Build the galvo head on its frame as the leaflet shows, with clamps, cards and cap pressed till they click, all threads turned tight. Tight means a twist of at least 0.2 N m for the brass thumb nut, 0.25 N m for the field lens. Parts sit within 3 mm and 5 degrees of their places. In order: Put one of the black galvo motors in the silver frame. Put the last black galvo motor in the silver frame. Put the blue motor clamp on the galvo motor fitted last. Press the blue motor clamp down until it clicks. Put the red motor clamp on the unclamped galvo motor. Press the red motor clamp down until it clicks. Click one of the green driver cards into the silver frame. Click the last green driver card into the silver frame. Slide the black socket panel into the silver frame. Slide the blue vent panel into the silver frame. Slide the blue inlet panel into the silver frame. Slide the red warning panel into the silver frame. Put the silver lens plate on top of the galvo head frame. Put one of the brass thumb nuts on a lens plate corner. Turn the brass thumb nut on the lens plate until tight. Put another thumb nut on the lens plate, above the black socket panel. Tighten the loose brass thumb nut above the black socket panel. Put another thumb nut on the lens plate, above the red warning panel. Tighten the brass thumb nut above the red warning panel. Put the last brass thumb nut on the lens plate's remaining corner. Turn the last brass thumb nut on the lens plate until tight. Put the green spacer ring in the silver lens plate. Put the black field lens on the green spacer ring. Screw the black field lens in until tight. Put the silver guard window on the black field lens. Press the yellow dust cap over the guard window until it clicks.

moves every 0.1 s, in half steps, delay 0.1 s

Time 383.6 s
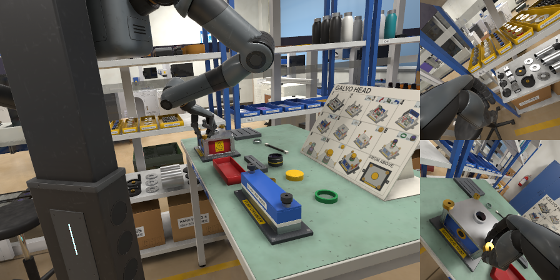C516 R490566506501600499590500543018t517530624i525564624m506565624r487542557e534493440 L352572531500600500545500411012t516468623i525439624m506439625r487460567e313486443

R500500500500498500500t500501500
R500500500500492500500t499500500m500501500r500500499
R500500500500476500500t500499500i500501501m500501500r500500499
R500500500500458500500t500498500i500502501m500502500
R500500500501430502500t500498500i500503501m500503500e544440486
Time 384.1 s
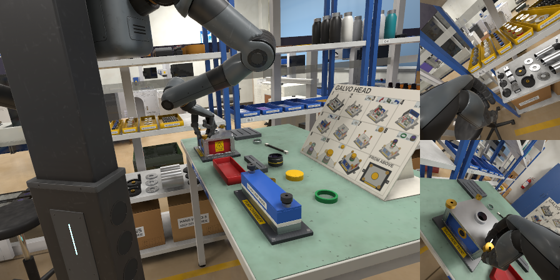C516 R490566506501600499587500550020t517529624i525565624m506566624r487542557e535492440 L352572531500600500545500411012t516468623i525439624m506439625r487460567e313486443

R499500498501402502500t500498500i500502500m500502500
R501500497501388502500e550404480
R499500496501384502500
R499500496501384502500t500499500i500501500r500499504
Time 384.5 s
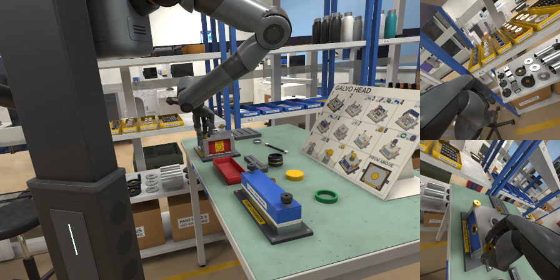C516 R490566506501600500539500592025t517526624i525567625m506569625r486542557e545477436 L352572531500600500545500411012t516468623i525439624m506439625r487460567e313486444

R499500498501384502500r500499505e522426504
R501500497501384502500r500499505
R502498499499384503500r500499504
R502498499499384503500r500499504
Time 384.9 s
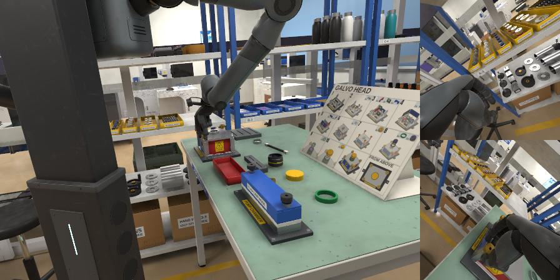C516 R490566506502600501456500590026t517525624i525568625m506569625r487541562e550461437 L352572531500600500545500411012t516468623i525439624m506439625r487460567e313486443

R503498501501384502500
R502498499500384500500r500500502e480474596
R502498499497384499500
R504500501497382499500r500500501
